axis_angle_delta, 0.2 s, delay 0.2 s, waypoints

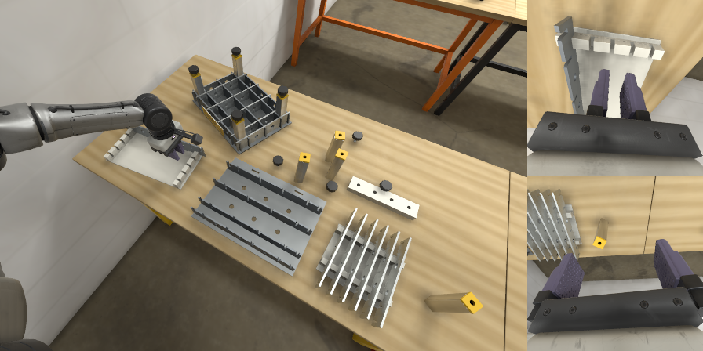R 480 -450 310, 0 0 -100, 0 -100 0, 94. L 506 454 104, 0 -1 -100, -100 3 0, 18. Base. Head 23 60. Camera 221 26 705, 46 19 -87, 39 -92 0

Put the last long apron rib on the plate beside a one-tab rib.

right position: 0.0 0.0 0.0
left position: 3.5 9.3 0.2; rotation: 0.86 -0.48 0.17 0.3; gripper: 1.8
base: 0.0 0.0 -0.1
head: -0.5 0.0
